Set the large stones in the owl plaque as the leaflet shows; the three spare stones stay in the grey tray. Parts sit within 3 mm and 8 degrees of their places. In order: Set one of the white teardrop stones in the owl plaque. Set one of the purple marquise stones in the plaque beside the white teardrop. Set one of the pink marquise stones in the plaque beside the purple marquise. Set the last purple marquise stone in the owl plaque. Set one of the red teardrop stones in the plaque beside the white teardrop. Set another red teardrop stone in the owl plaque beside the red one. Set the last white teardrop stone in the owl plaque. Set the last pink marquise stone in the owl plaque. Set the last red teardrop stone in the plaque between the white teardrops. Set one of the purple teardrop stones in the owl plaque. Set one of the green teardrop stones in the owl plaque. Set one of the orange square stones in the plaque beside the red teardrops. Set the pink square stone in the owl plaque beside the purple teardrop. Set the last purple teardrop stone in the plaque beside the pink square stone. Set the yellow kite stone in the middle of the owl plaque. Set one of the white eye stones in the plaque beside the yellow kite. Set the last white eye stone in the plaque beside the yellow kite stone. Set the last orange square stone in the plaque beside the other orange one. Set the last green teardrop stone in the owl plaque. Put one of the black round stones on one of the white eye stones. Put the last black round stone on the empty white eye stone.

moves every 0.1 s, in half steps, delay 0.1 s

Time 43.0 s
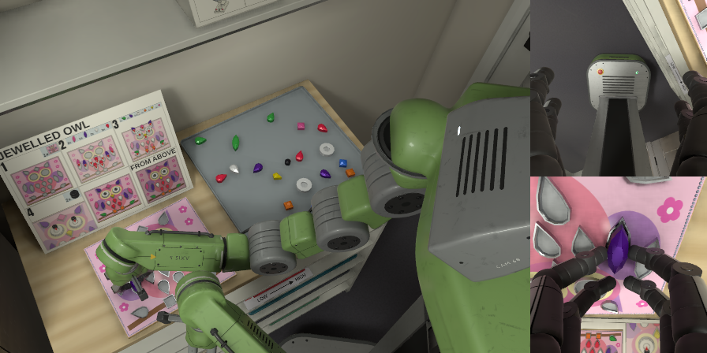C556 R432794368489598517418500443018t518482646i518516646m482513645r482489645e516738363 L483769324500600500511500599126t518574647i518426647m482426647r482574647e542724278

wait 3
Rt500503499i500497499
Rt500501500i500499500
Rt500499500i500501500m500501500r500499500
Rt500498500i500501500m500502500r500498500
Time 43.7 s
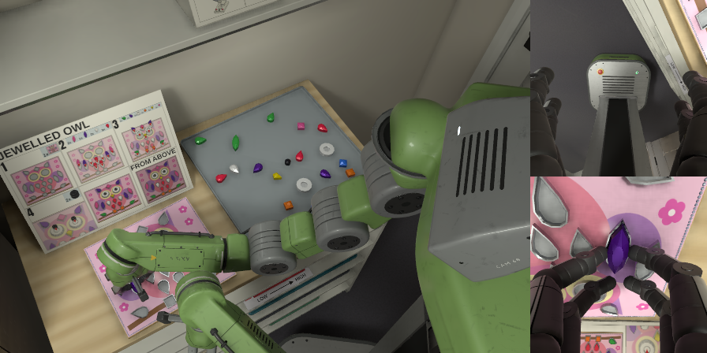C556 R432795368488598517418500443019t518482647i518517647m482513645r482489645e516738363 L483769324500600500511500599126t518574647i518426647m482426647r482574647e542724278

Rt500498500i500502500m500503500r500497500
Rt500497500i500503500m500503500r500497500
Rt500496500i500505500m500506501r500493501
Rm500506501r500491501
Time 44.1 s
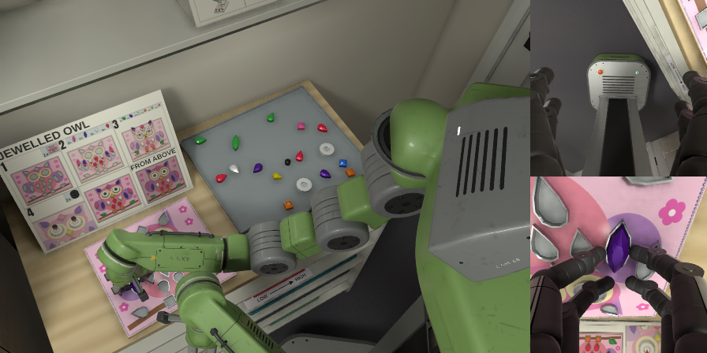C556 R432795368488598517418500443023t518480646i518520647m482516645r482486645e516738363 L483769324500600500511500599126t518574647i518426647m482426647r482574647e542724278

Rt500496500m500506501r500492501
Rm500504501
Rt500496501
R503488501t500496501
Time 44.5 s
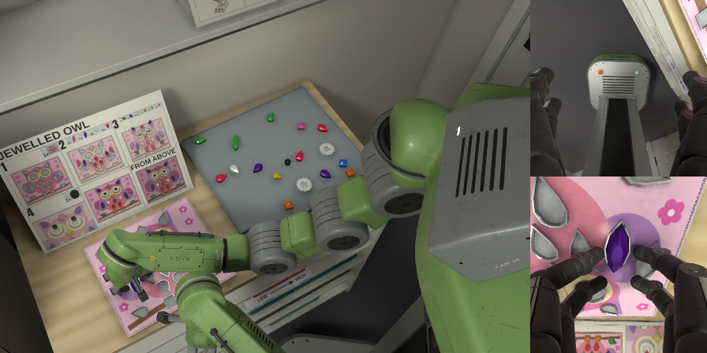C556 R432795368488598517418500443028t518478646i518523647m482522646r482478646e516738363 L483769324500600500511500599126t518574647i518426647m482426647r482574647e542724278

R503474501t500495501m500501500r500499500
R509468508500494500500t500498501
R519470519500486500500t500501500
R537482537499474498500t500503500
